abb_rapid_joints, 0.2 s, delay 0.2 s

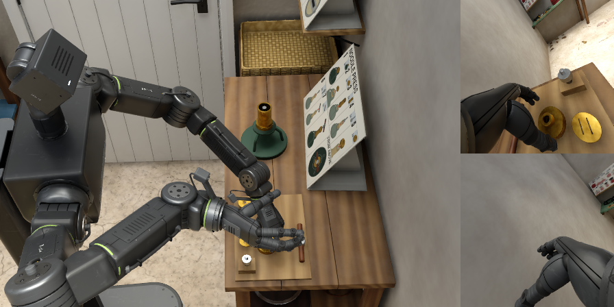R joints -8 124 21 135 -153 71 15, 525 -304 625, 96 27 -4, 27 -96 2, 81, tips 13 -10 103, 18 89 104, 3 90 105, -11 90 102, -24 88 86. L joints 53 21 -83 68 77 -38 -28, 532 2 58, 0 0 -100, -38 92 0, 70, tips 13 2 105, 20 -81 105, 5 -81 105, -8 -34 55, -18 -33 50. Torso joints 853. Base. Camera 410 -873 1473, 2 65 -76, 100 -8 -4
T_ROB_R: MoveAbsJ [-8.3,124.4,21.0,135.3,-152.7,71.2,15.0], vmax, fine, tool0;
T_ROB_R: g_MoveTo 80.6;
T_ROB_R: Set_thumb [12.5,-10.4,103.3];
T_ROB_R: Set_index [17.8,89.0,104.3];
T_ROB_R: Set_middle [3.3,89.6,105.3];
T_ROB_R: Set_ring [-10.6,89.9,102.2];
T_ROB_R: Set_little [-23.7,87.9,85.8];
T_ROB_L: MoveAbsJ [53.3,20.5,-82.5,68.1,76.9,-37.8,-27.8], vmax, fine, tool0;
T_ROB_L: g_MoveTo 70.2;
T_ROB_L: Set_thumb [12.9,2.1,104.7];
T_ROB_L: Set_index [20.3,-80.9,105.4];
T_ROB_L: Set_middle [5.3,-80.6,105.5];
T_ROB_L: Set_ring [-8.0,-33.6,55.5];
T_ROB_L: Set_little [-17.6,-32.5,50.1];
Set_torso [852.7];
Set_base [0.0,0.0,0.0];

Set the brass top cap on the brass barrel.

T_ROB_L: MoveAbsJ [50.6,17.5,-81.8,61.3,79.2,-35.4,-34.0], vmax, fine, tool0;
T_ROB_L: g_MoveTo 70.3;
T_ROB_L: Set_thumb [13.0,2.1,104.7];
T_ROB_L: Set_index [19.5,-80.9,105.7];
T_ROB_L: Set_middle [5.3,-80.8,105.4];
T_ROB_L: Set_little [-17.2,-32.6,49.7];
Set_base [-0.1,0.1,0.0];
